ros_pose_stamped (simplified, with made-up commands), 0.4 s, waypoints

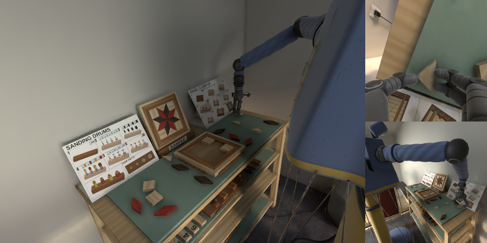R 589 -719 43, 0 -1 -100, -10 99 -1, 32, tips 0 -29 159, 15 25 160, -15 25 160. Camera 132 752 773, 49 -74 -46, -86 -51 -10
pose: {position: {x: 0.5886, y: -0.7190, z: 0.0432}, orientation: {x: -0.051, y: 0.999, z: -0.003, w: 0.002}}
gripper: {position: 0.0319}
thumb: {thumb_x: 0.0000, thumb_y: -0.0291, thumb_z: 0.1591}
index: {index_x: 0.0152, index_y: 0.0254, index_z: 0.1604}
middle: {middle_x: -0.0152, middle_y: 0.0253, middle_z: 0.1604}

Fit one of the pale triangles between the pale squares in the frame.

pose: {position: {x: 0.5869, y: -0.6667, z: 0.0900}, orientation: {x: -0.205, y: 0.979, z: -0.003, w: 0.000}}
gripper: {position: 0.0174}
thumb: {thumb_x: 0.0000, thumb_y: -0.0229, thumb_z: 0.1560}
index: {index_x: 0.0152, index_y: 0.0205, index_z: 0.1588}
middle: {middle_x: -0.0152, middle_y: 0.0194, middle_z: 0.1584}
